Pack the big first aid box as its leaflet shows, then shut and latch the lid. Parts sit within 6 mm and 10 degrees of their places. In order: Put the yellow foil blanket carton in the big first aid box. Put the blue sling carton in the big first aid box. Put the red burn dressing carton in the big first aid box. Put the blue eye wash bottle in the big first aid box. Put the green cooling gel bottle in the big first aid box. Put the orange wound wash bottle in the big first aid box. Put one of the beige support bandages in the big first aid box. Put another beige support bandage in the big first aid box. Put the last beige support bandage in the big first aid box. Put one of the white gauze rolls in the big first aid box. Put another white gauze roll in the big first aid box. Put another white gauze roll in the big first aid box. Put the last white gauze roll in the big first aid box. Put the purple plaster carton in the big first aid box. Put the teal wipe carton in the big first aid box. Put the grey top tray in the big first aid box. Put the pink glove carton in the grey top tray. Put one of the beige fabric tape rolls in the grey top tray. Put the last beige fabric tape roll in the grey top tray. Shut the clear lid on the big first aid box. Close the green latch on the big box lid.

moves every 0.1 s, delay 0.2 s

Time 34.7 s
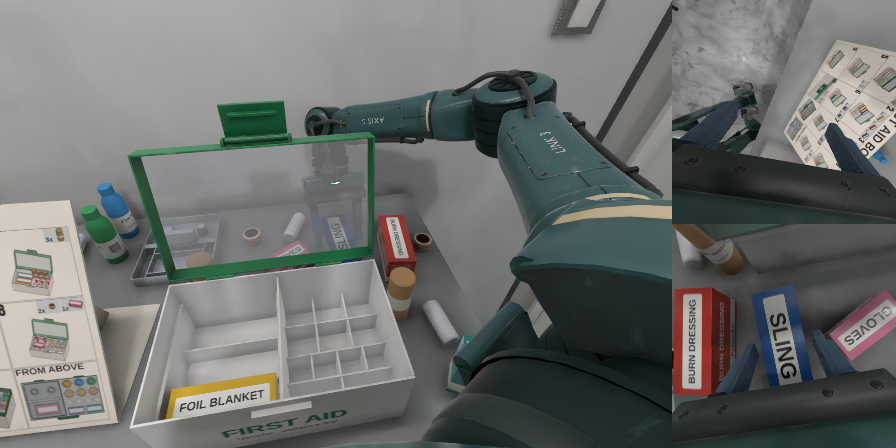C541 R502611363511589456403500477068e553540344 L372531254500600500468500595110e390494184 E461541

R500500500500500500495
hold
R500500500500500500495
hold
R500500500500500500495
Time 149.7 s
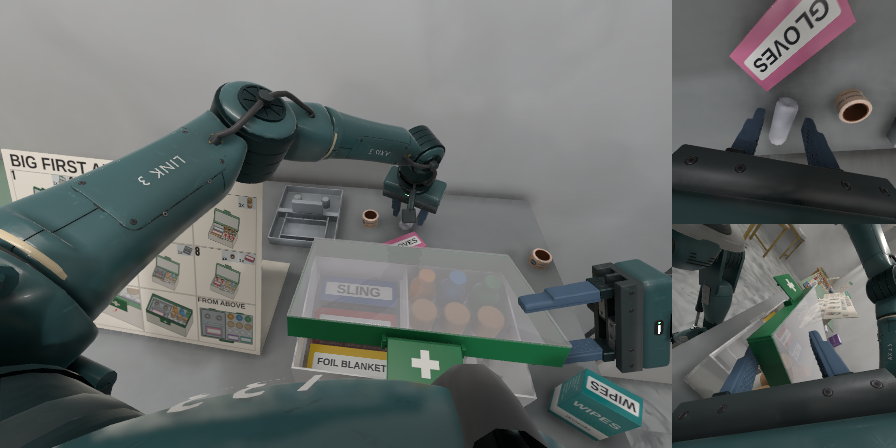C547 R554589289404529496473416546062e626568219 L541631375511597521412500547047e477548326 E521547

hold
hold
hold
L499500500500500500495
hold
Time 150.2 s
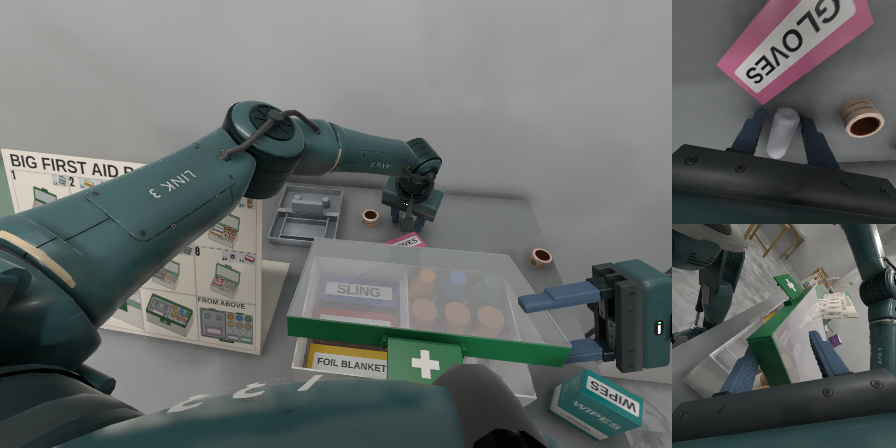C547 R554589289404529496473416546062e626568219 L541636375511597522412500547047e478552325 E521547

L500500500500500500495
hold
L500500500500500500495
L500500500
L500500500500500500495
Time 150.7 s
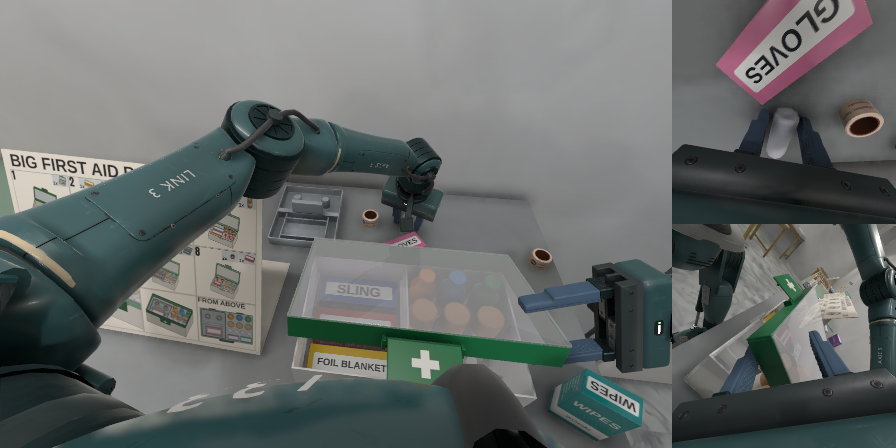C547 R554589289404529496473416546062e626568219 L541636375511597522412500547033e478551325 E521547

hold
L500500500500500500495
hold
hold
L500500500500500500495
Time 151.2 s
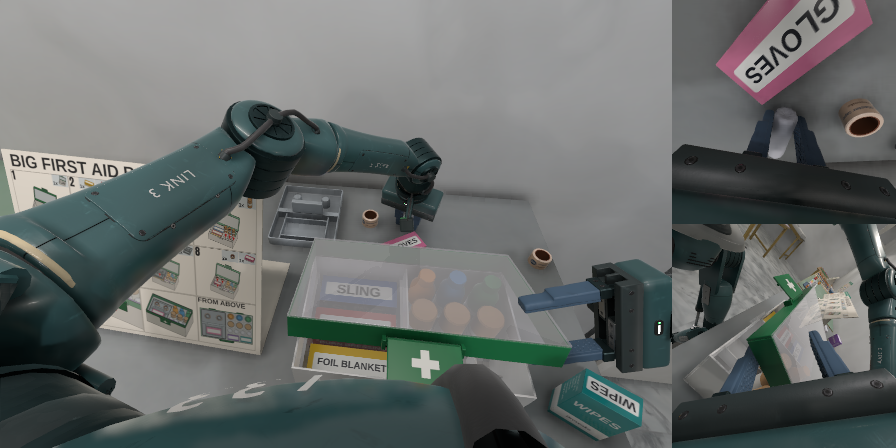C547 R554589289404529496473416546062e626568219 L541636375511597522412500547026e478551325 E521547

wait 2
R501495503496501501500 L500493500500501500505
R504486509490503504500 L499480499
R506478515484505507500 L493466499499502502500
R507475520481506508500 L482458496497505503500e477465512
R506475523479507508500e499500508 L469456493495507504500e465460512
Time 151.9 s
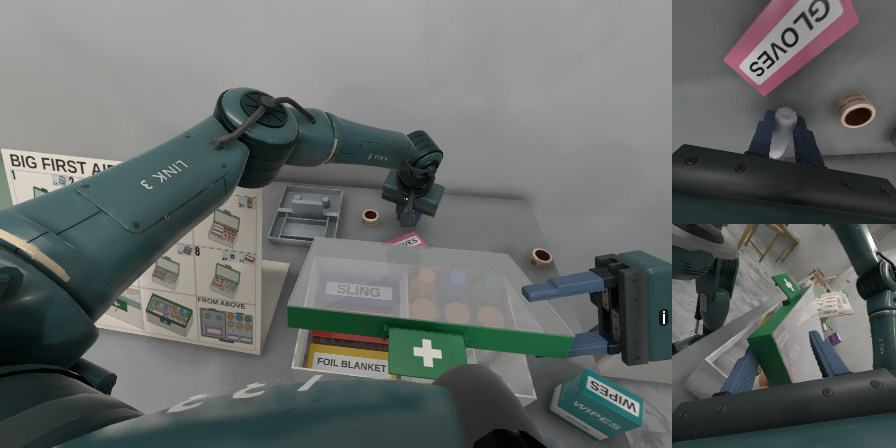C547 R555585292403525497477420555062e626568220 L541631374512597522412500548024e477549326 E521547

R504477525479508508500e498499514 L457458491495508504500
R502481525480508508500e498498513 L449463489495509505500
R501484524482509508500 L446467488495509504500
R501487524484510507500 L444471488495508504500
R502489524484510506500 L442472488495508504500
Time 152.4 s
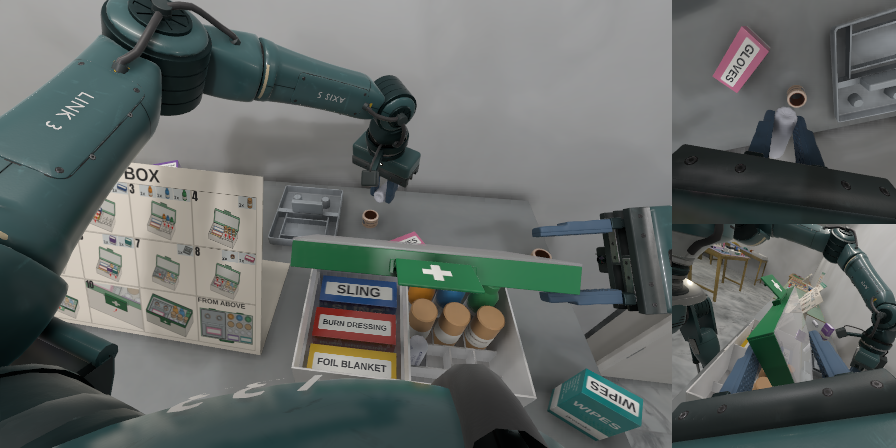C547 R558574304401510503497443582062e625567228 L522609370507599514420497560024e457530331 E521547

R501491524484510505500 L442475488495507504500
R499493525485510504500 L440476488495507503500
R498495525485510504500 L441477487495507503500
R499497525485510503500 L440477487495507503500
R499498526485510503500 L440478488496506503500
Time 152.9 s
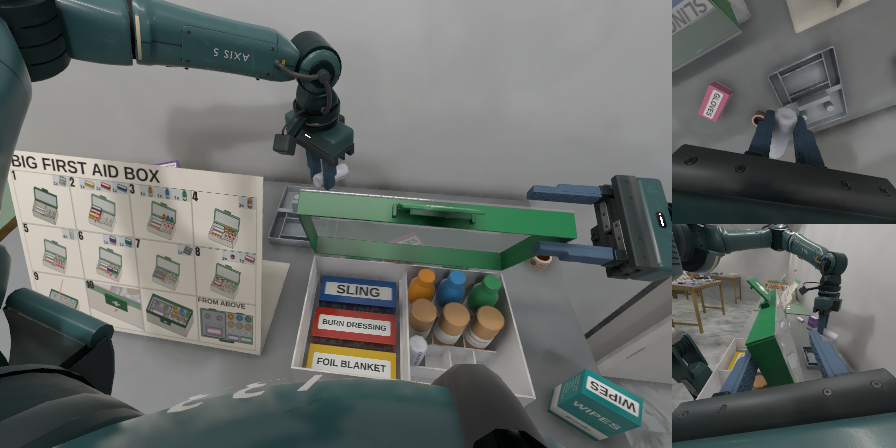C547 R558569317402503519517469594062e624567232 L492595365504600507429498570024e429520328 E521547

R499499527485510502500 L441480488496505502500e455497474
R499501527485510501500 L448482490497505502500
R501503527485510501500 L459486492497504502500
R502505527484511500500 L473491494
R504508527483511500500e500486512 L487497497
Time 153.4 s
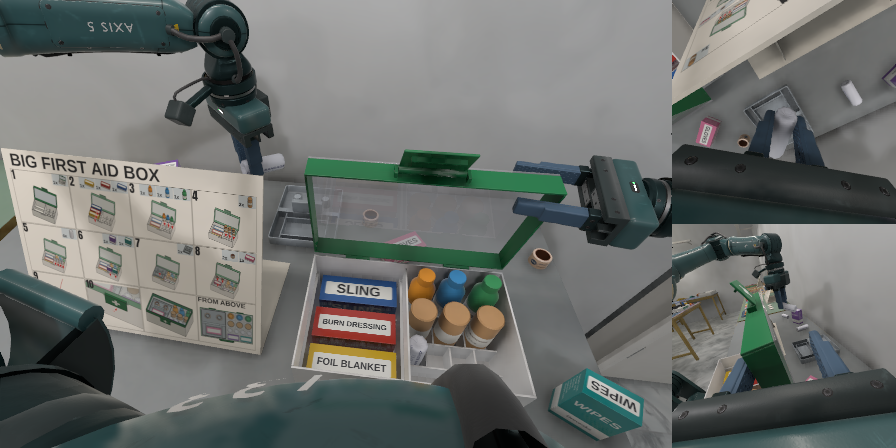C547 R558568330406507534534497594062e623565237 L463584359501600502437499577024e404518316 E521547

R507508523485509499500
R512506516487507499500
R518502505491505499500
R524497493
R526495485501501500500 L500499500
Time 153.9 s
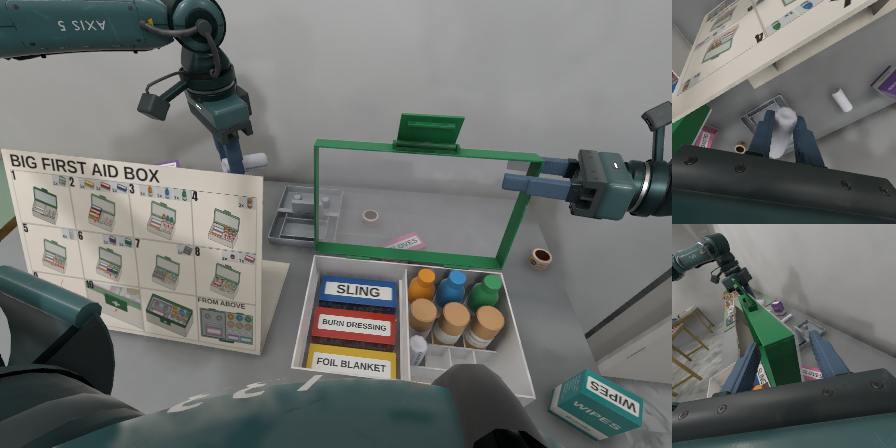C547 R561571342413518545548521585062e623559243 L458583358500600500437500578024e399519312 E521547

R525494484502500500500
R518495488
R509497494
hold
hold
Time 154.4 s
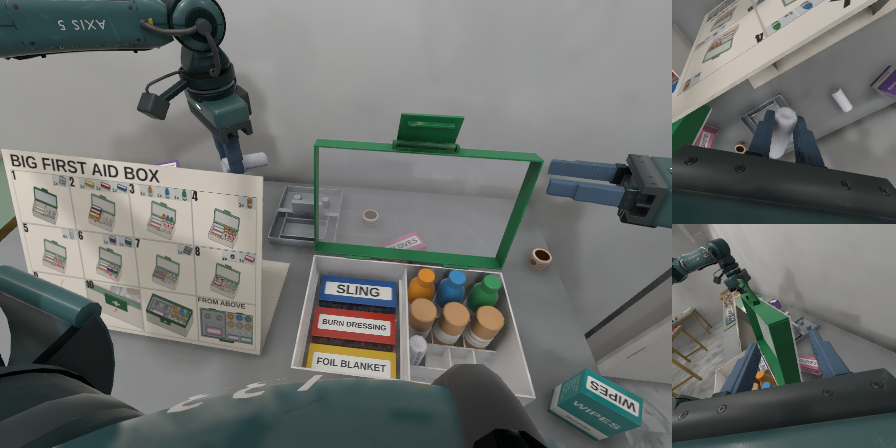C547 R573569335413518547550521584062e626557236 L458583358500600500437500578024e399519312 E521547

hold
R493499489500498500495 L500485500
R486497476499496499500 L501468499500501499500
R482496463498495499500 L508454495499506496500
R480496456497494499500 L516450490498511493500
R479496452496492499500 L527453484498515491500
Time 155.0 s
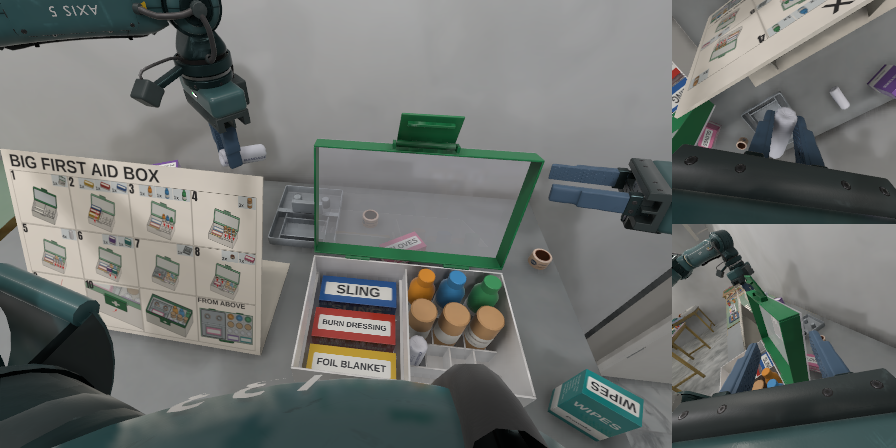C547 R570568331412519544547521586062e627556232 L458576358501600500438500578024e399517311 E521547

R477495453496491498500 L536461477499516489500e506487499
R476495461496489499495e503490488 L543473472499516488500e507489501
R474494472495487499500 L547483469500516488500e508492503
R475493493495486500495 L549495468500516488500e510496506
R477494511495486500500 L551504467501516488500e512498508
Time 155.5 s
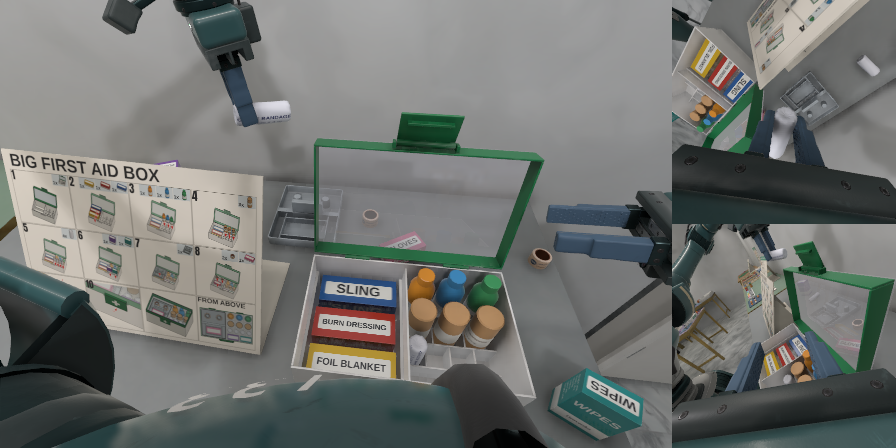C547 R558566308408524530536526590052e630552220 L473554348517599496460510591024e401511311 E521547

R482495516496489501496 L551512466501515489500
R486496511497492501500 L550517467502513490500
R492497505 L549521466502512490500
L549523467502511490500e524501515
L548524468502510491500e528500515
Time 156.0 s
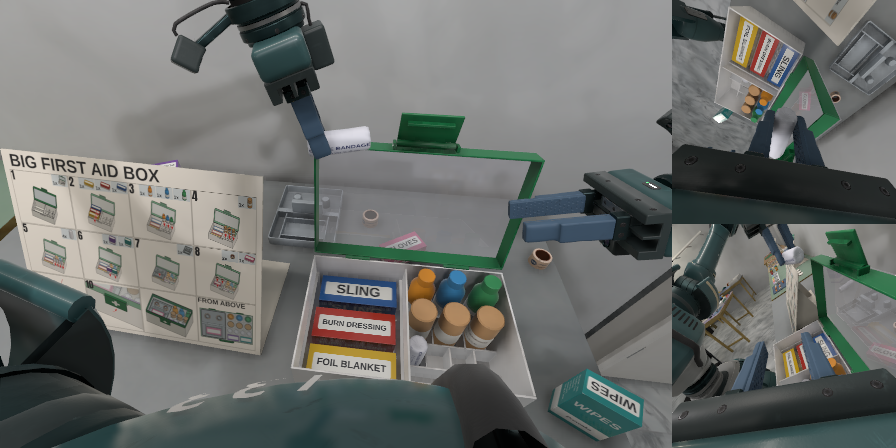C547 R548563309403525508516533593043e627553235 L498557331533594491489513599024e408510315 E521547

L545523470503509492500e531500515
L538518474502507493500e529500512
L529511480501505495500
L516506490501502497500
L506502497
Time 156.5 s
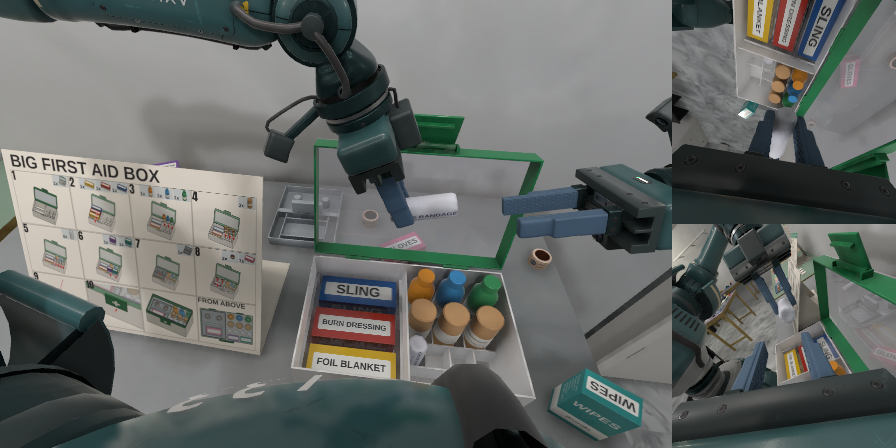C547 R547563310403524508516533593043e627553236 L522568314544589488508509599024e423510323 E521547

L500501500
hold
hold
hold
R487501501500499500500
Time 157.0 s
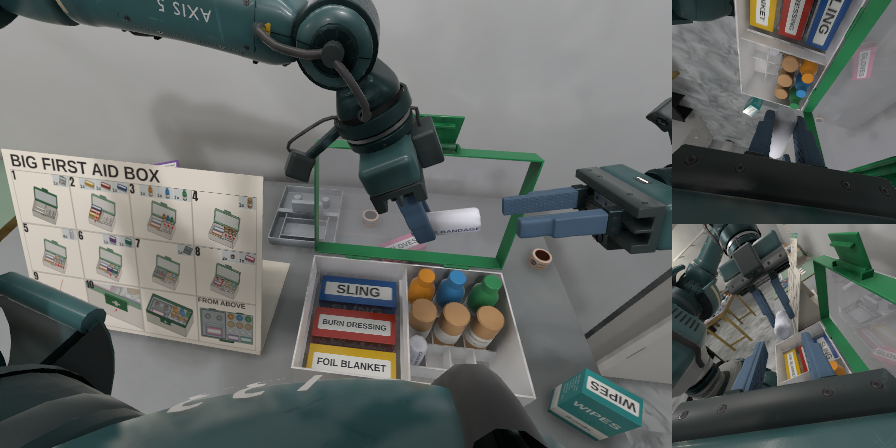C547 R547563310403524508516533593043e627553236 L526569312547588488510508599024e426509324 E521547

R475503502500498500500
R471504502
R477505501
R487504500
R495502500
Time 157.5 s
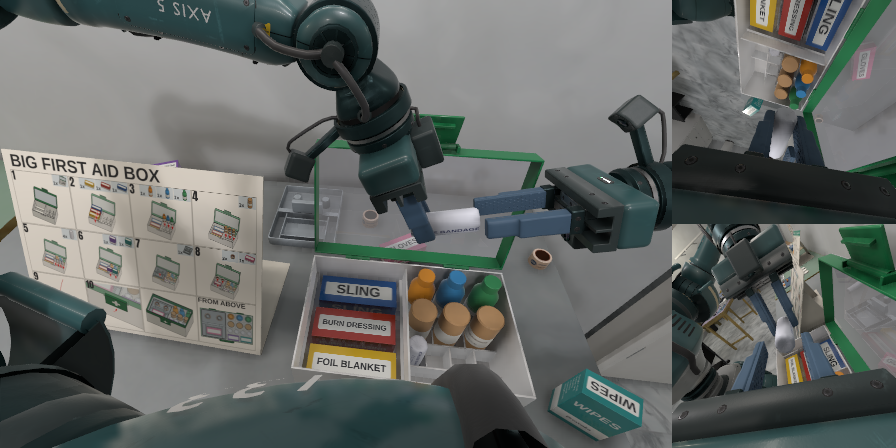C547 R539564311403524506514533593043e625554240 L526569312547588488510508599024e426509324 E521547

hold
hold
R501500500500500500495
hold
R500500500500500500495
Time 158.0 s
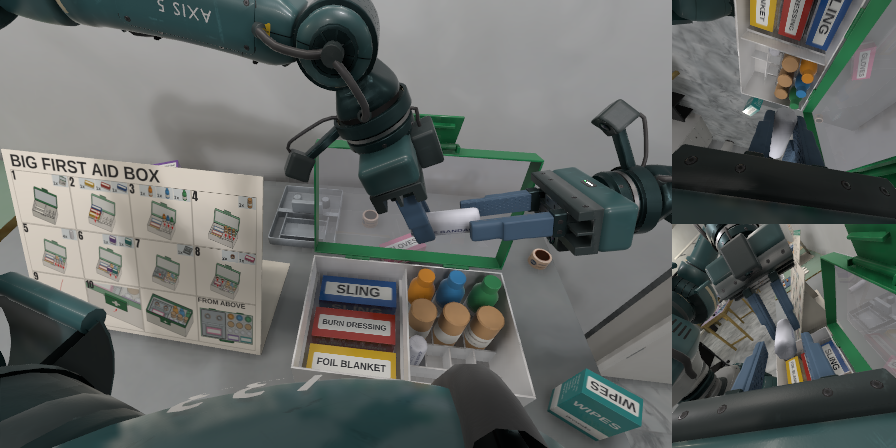C547 R536565311403524506514533593043e624555242 L526569312547588488510508599024e426509324 E521547

hold
R500500500500500500495
hold
R500500500500500500495
hold
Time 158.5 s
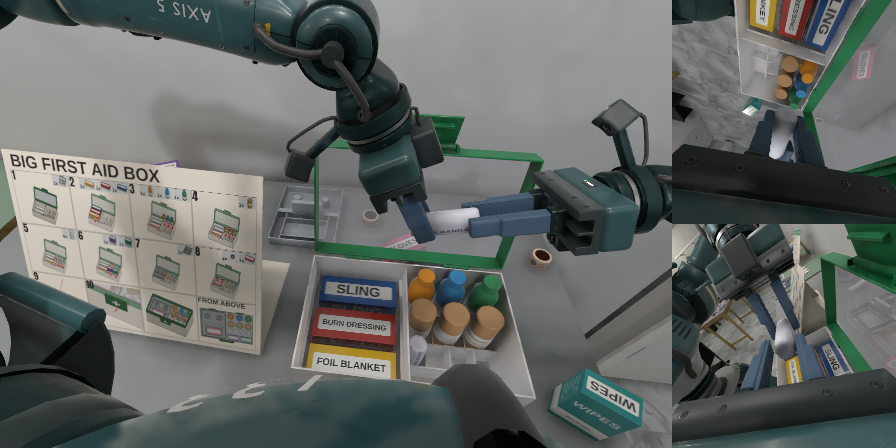C547 R536565311403524506514533593029e624555242 L526569312547588488510508599024e426509324 E521547

R500499500500500500495
hold
R500499499500500500495
R500500499
hold
L500500501500500500505
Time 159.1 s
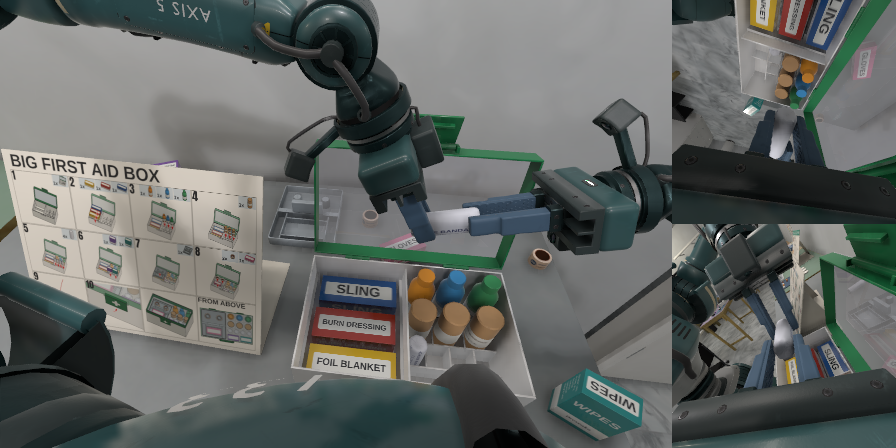C547 R536565311403525506515533593024e625555242 L526569312547588488510508599024e426509324 E521547

hold
R500500500500499500500
hold
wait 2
L500500500500500500521
hold
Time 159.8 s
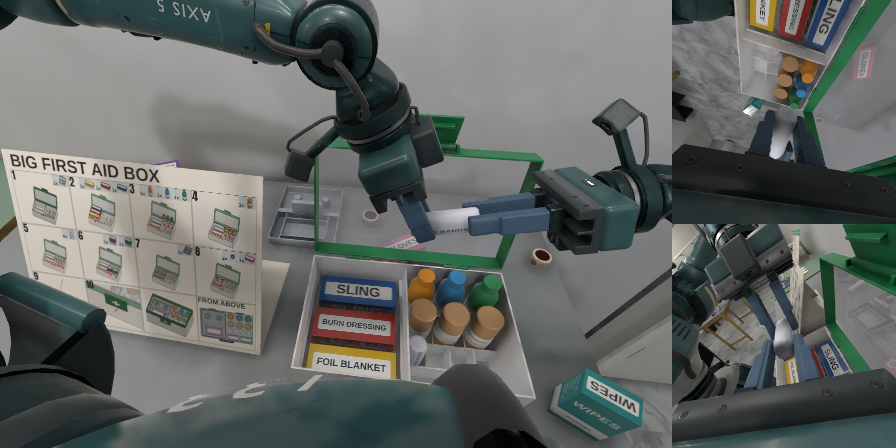C547 R536565311403525506514533593024e624555242 L526569312547588488510508599024e426510324 E521547

hold
hold
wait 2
R504499500 L497494501
R510497499 L491483502
R515496499 L486471504500500502500
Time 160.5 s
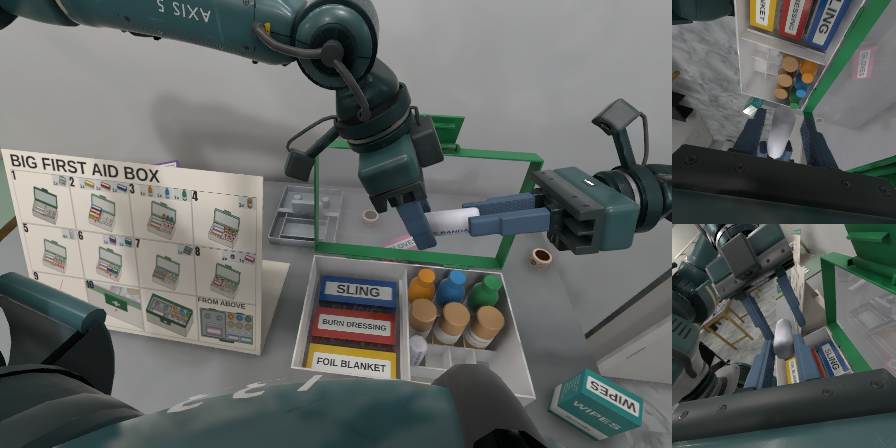C547 R536565311403525506514533593025e624555242 L526569312547588488510508599045e426510324 E521547

R516496499 L484464505501501504500
R513497499 L477467509503502508500
L465475514505503513500
R501499500 L454488518505503516500e485491488
L448501521505503517500e482497489
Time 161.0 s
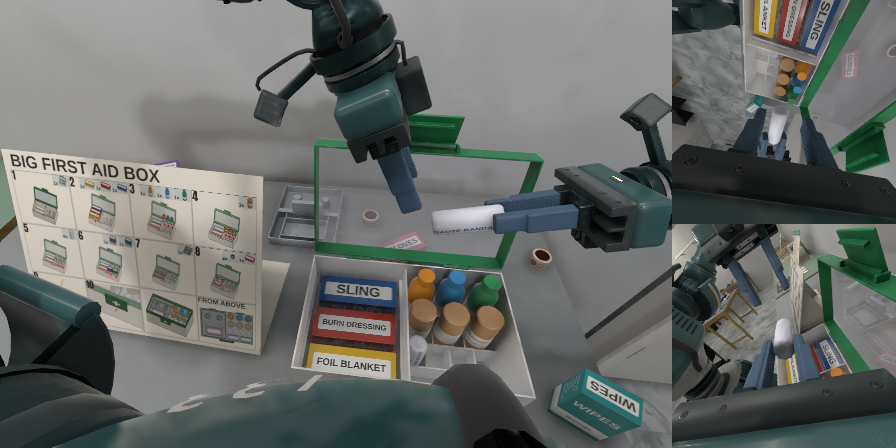C547 R542563310403525506514533593025e626554239 L518555314541590489511507599045e420506320 E521547

L446511522504503516500e479505491
L445517523504504514500e476510491
L446520523504504513500
L447522522503503512500
L453521519503502510500
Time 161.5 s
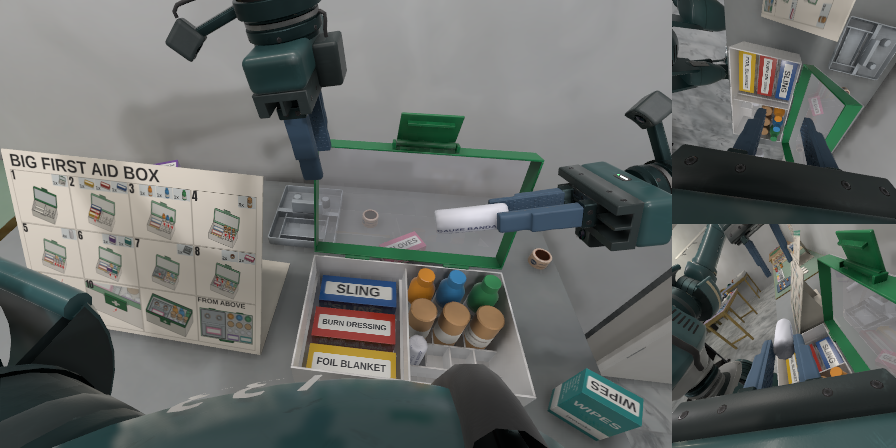C547 R543563310403525506514533593025e626554239 L492556325516599496516502599045e410506315 E521547

L462518515502502508500
L475512510501501505500
L488506505
hold
hold
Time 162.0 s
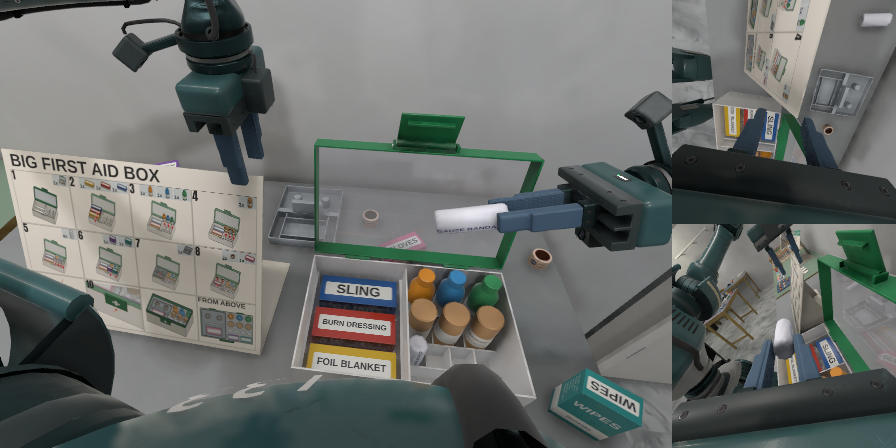C547 R543563310403525506514533593025e626554239 L471565334501600500520500598045e399514311 E521547

hold
B500501500
B498506500
B496513500
B495521499
L498500500500500500500 B494527499
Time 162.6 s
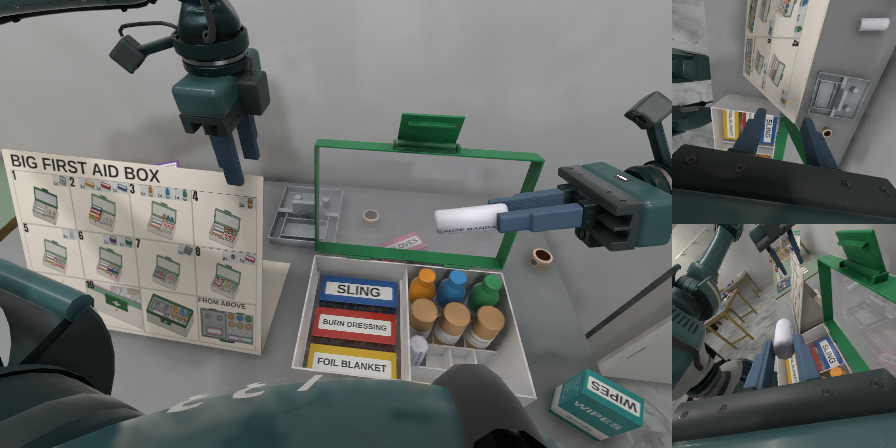C547 R543563310403525506514533593025e625554239 L470565334500600500519500598045e398514310 E521547

B492531499
B491533499
B491534499
B491535499
B491534499
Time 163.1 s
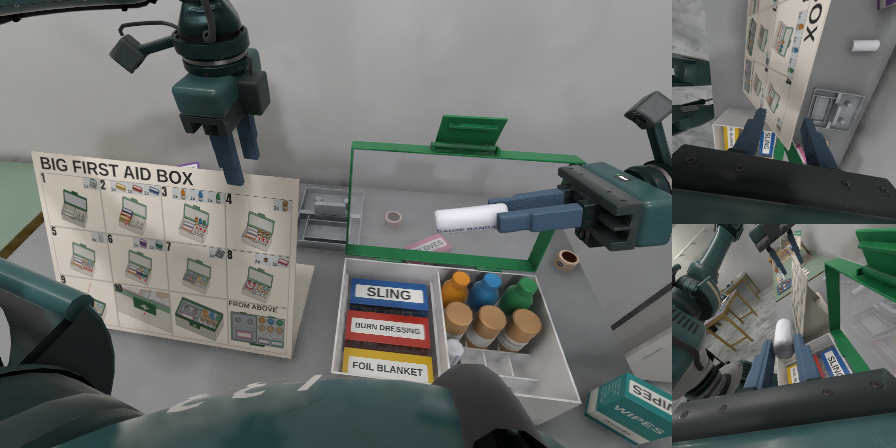C547 R543563310403525506514533593025e626554239 L470565334500600500519500598045e399514311 E521547

B492531499
B494526499
B495521499
B497514500
L501500500 B498507500
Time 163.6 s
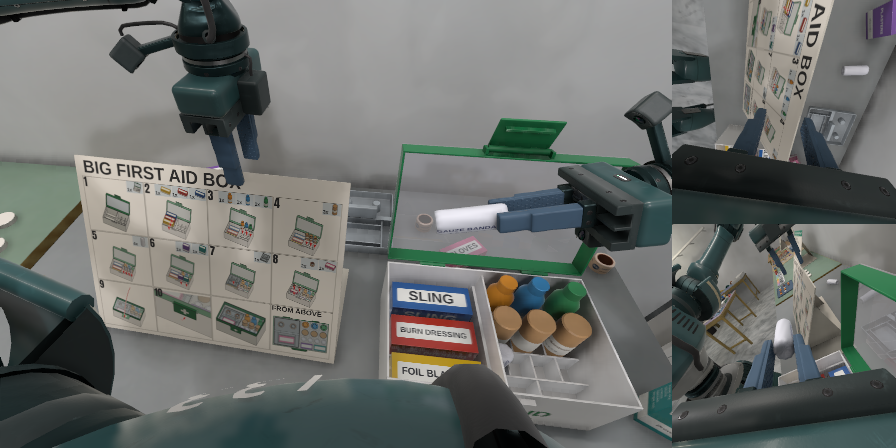C547 R543563310403525506514533593025e626554239 L470565334500600500519500598045e399514311 E521547

hold
hold
hold
hold
hold
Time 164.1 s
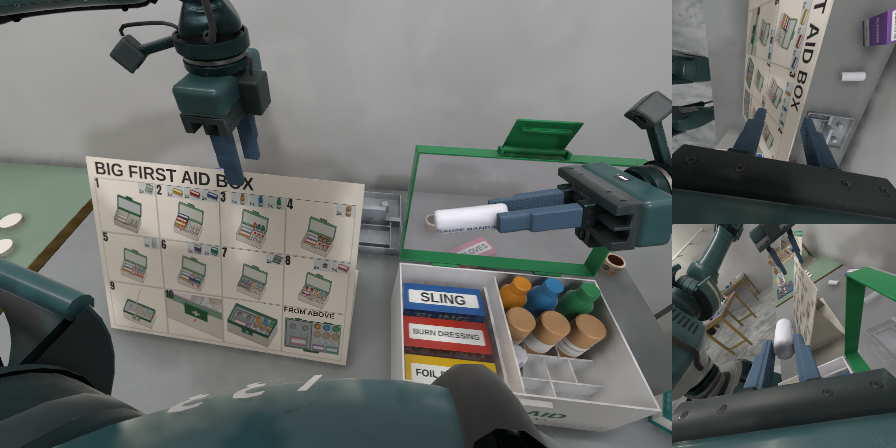C547 R543563310403525506514533593025e626554239 L470565334500600500519500598045e399514311 E521547

E488500
E462500
E427500
E396500
E378500
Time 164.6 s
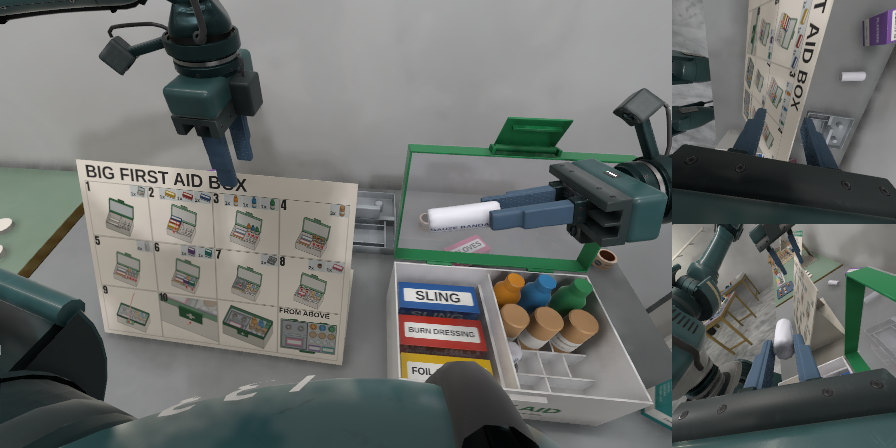C547 R539563312403525501510533594025e625554244 L466565333500600500515500599045e396514306 E518547

E377499
E394499
E427500
hold
hold
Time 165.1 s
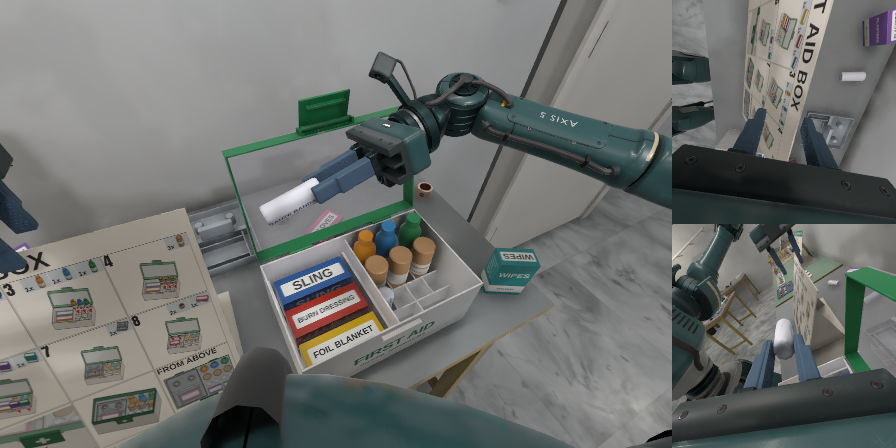C547 R487563321418525448457533584025e597554311 L415565298500600500459500591045e370514237 E485547

hold
hold
hold
hold
R507505501504500497500 L489493502500497499503
R514510502510500494500 L476488505499494498500
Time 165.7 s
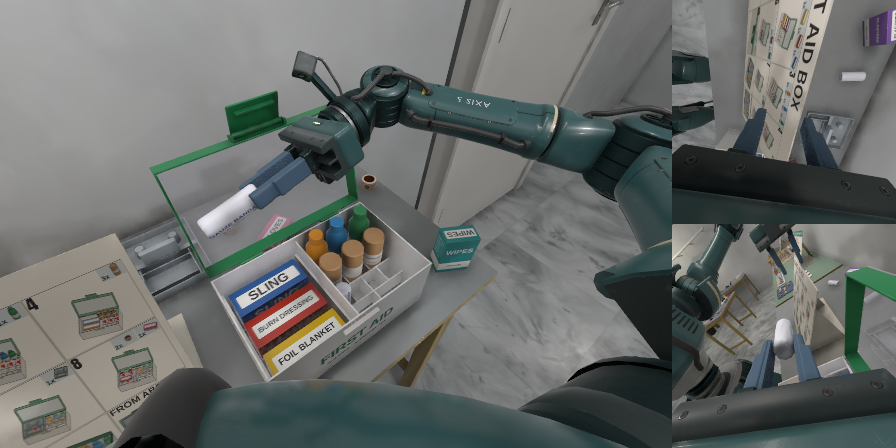C547 R475563318426525438446533577025e584554323 L406565286500600500447500585045e371514220 E478547

R519513503515500490500 L460496506497491497500
R520515503517499488500 L449510506496491497500
R521516504518498487500 L443521505496492497500
R521515504519498486500 L443525502497492498500e497511498
R521514504520498485500 L444529499498492499500e497511497
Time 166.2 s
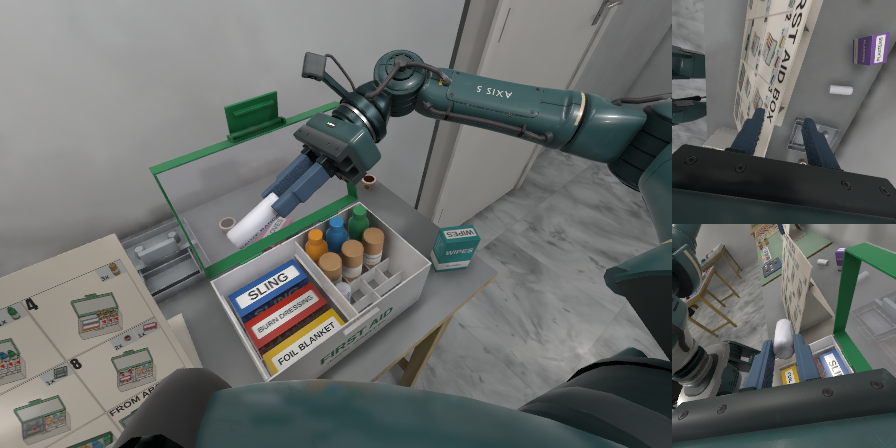C547 R482568319430545444449524583025e589549322 L391564288505600497438505578048e369517218 E478547

R520514504519498485500 L445532497500493499500e497512497
R520514504519497486500 L446535495501493499500e497513497
R520513505519497486500 L449537492502493499500
R520511505518497485500 L452538488504493499500
R521512505518497484500 L454541485505493499500
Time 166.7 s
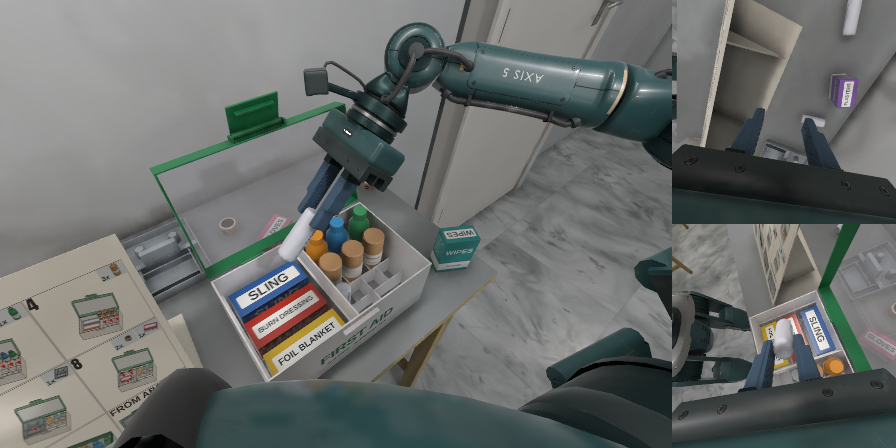C547 R493576321448577463450508586025e593541320 L362579288510599495428510569048e368523217 E478547

R520512505518497484500 L456542483507493500500
R520511505518497485500 L459542482508493500500
R522510505517496485500 L460543479509493500500
R522510505516496485500 L461543478509493499500
R518509504513497487500 L461542480508494499500
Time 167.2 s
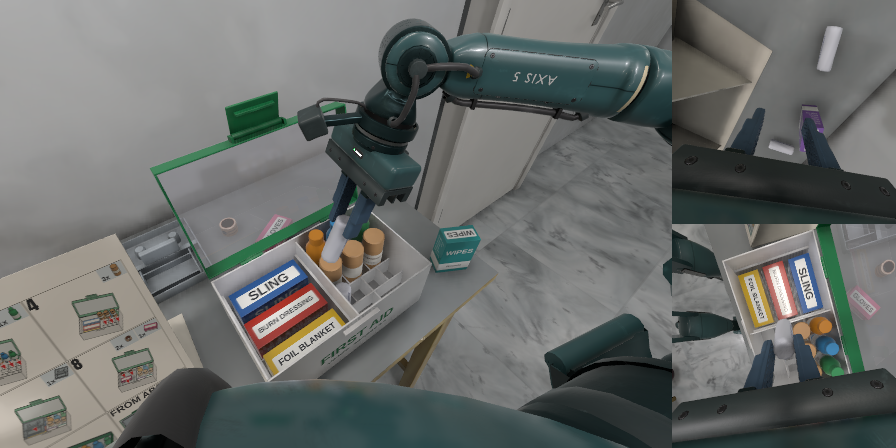C547 R503582324473596490446493584025e592536321 L339600281512599506420506560048e367532212 E478547

R514507503509498490500 L462540483506495500500
R508504502505499495500 L467532488504497500500
L474524492503498500500
L487512498
L495505500
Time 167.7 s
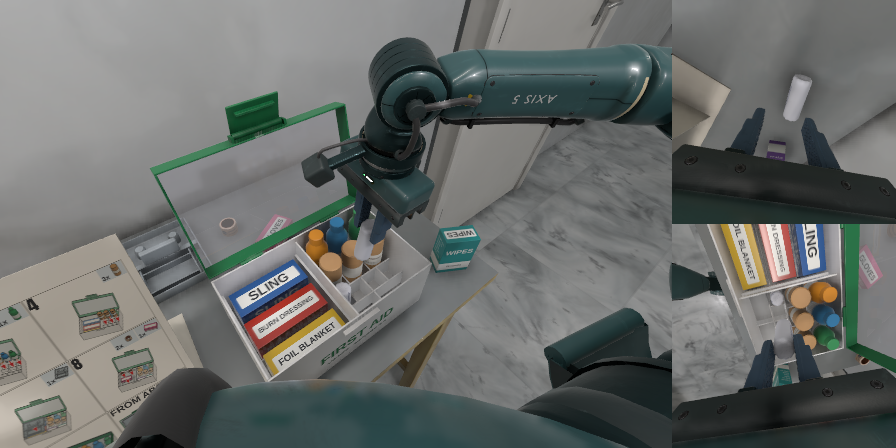C547 R512586326492599510440488579025e591534322 L319621271513597519414501551048e367542216 E478547

hold
hold
hold
hold
R500510499499500500500 L498503498503500505500
R500522499499500501500e501506499 L497507497506501509500
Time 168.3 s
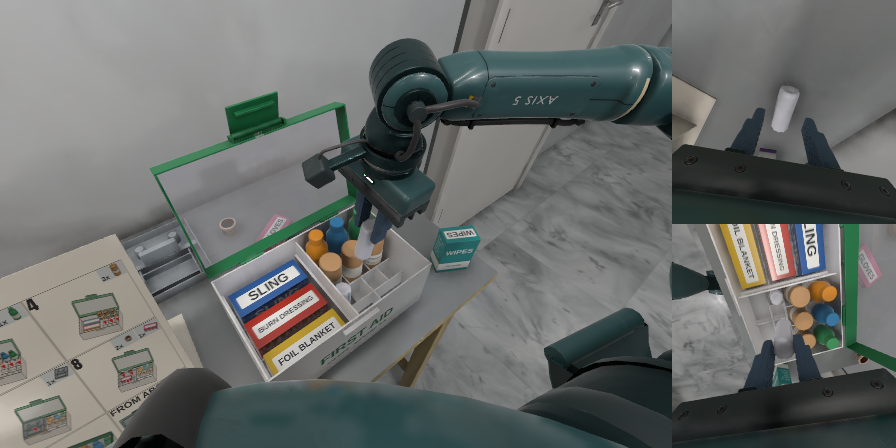C547 R512586326492599510440487579025e591534322 L315624271512597521414500551048e367545220 E478547

R500533499 L498514496505501508500e499496482
R500538500 L499520499
R500541500 L500524501501500502500
R500538501 L500523500500500501500
R500531500 L500514499
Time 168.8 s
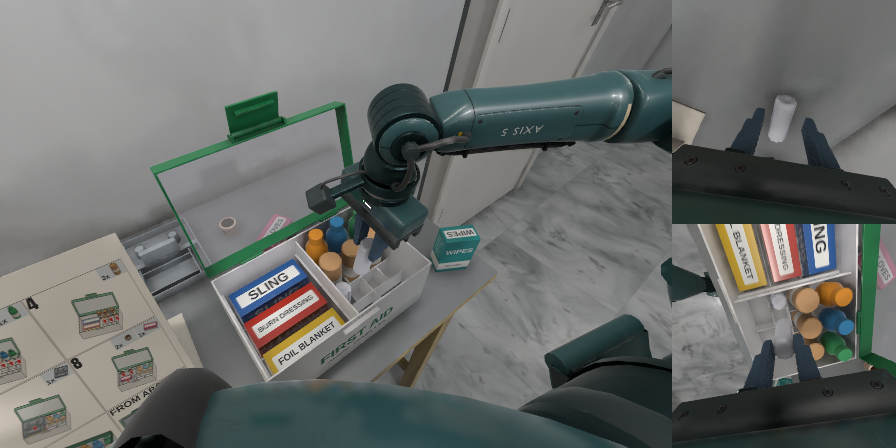C547 R511598326492599509441488580025e591538322 L314629270503596527415489551048e367544215 E478547

R500525500
R500521500
R500520501
R500519501
R499517500
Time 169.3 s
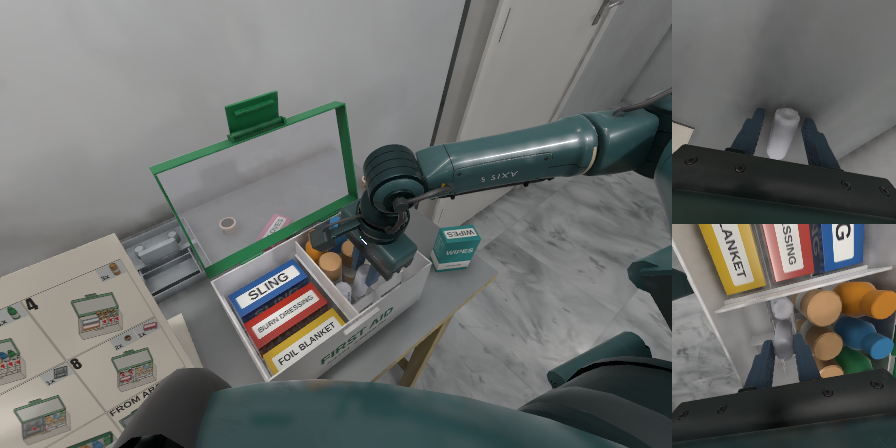C547 R511614326492599509441488580025e590545322 L314636270502596527415488551048e367547217 E478547

R499510500
hold
hold
R500500500500500500510 L500500500500500500495
R500500500500500500507
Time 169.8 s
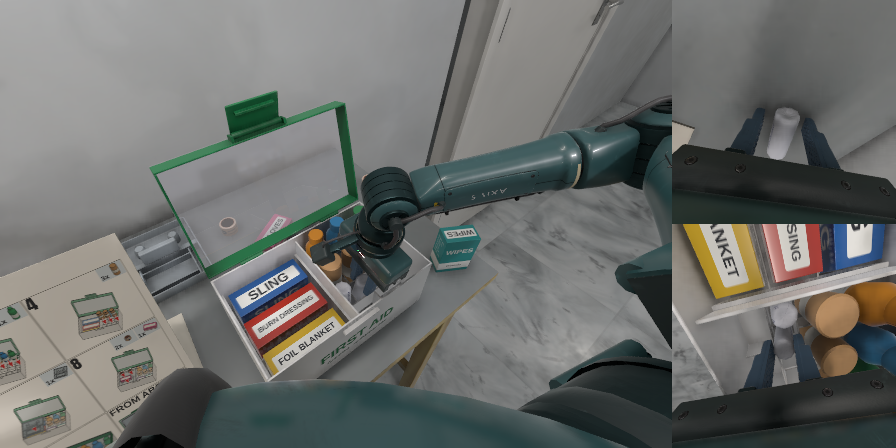C547 R511621326491599509441488580025e589548322 L314636270502596527415488551048e367547217 E478547

L500500500500500500495
hold
L500500500500500500495
hold
L500500500500500500495
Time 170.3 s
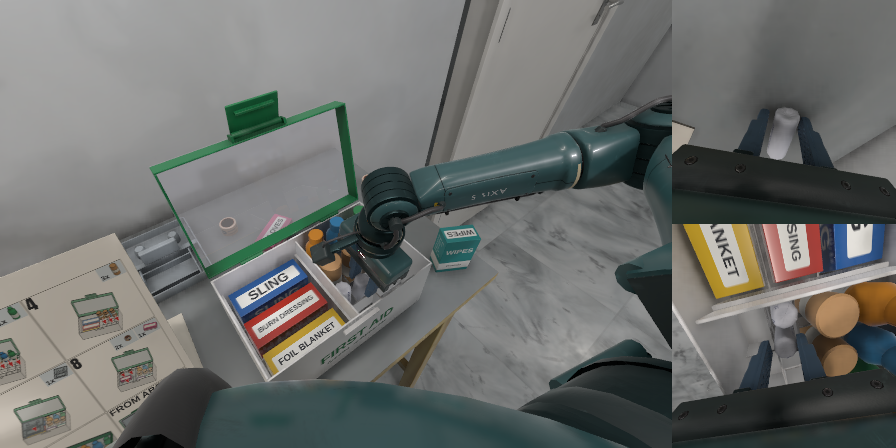C547 R511621326491599509441488580032e589548322 L314636270502596527415488551038e367547217 E478547

hold
L500500500500500500495
hold
L500498500
L500488500500501499495
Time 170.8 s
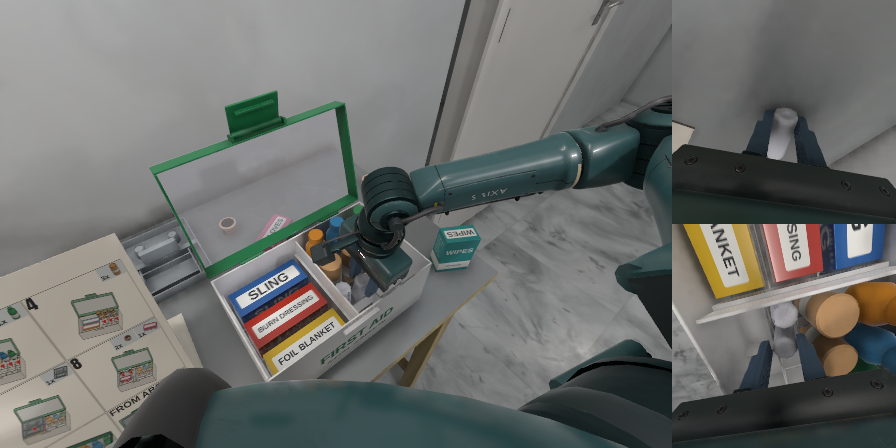C547 R511621326491599509441488580032e589548322 L314636270502596527415488551026e367547217 E478547

L502476500
L509463503500503497500
L518457505499506494505
L525453507498507493500
L530452509499507493500
